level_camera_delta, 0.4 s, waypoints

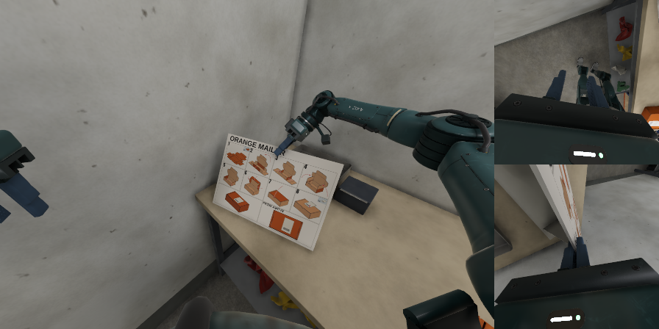R 109 327 513, -64 76 -13, -43 -50 -75, 3. L -355 217 173, 0 100 0, 97 0 26, 40. Base. Camera 1427, 0 60 80, 100 0 0

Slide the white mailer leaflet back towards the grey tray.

R504492497500501500497 L500500500 B500500500
